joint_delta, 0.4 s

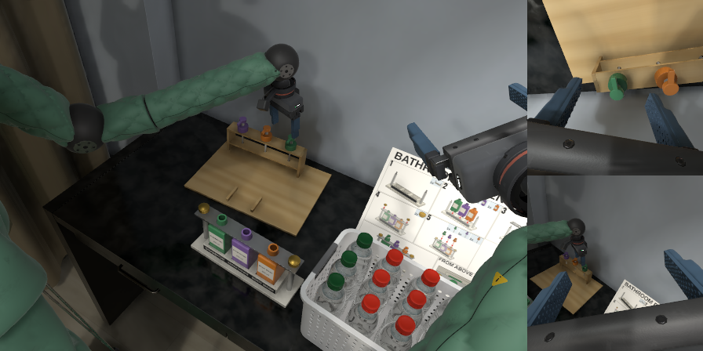R joints 1 36 40 126 -84 78 -55, 582 -511 629, 71 67 -21, 68 -59 43, 110. L joints 35 -1 -31 77 17 -99 23, 860 -54 207, 13 -6 -99, 16 99 -4, 76. Torso joints 911. Base. Camera 129 -574 896, 55 44 -71, 66 -75 5

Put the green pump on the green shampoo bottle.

R500500501503500500501500 L555444554339459488654500 B500500500
